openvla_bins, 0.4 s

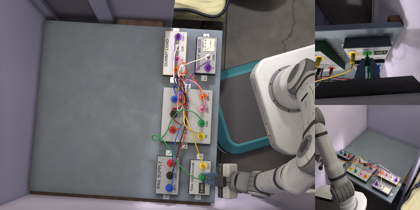R 171 255 1334, -63 6 77, -2 100 -9, 11. Base. Camera 1427, -1 -10 -100

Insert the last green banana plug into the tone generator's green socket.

128 129 138 128 128 128 0 128 128 128
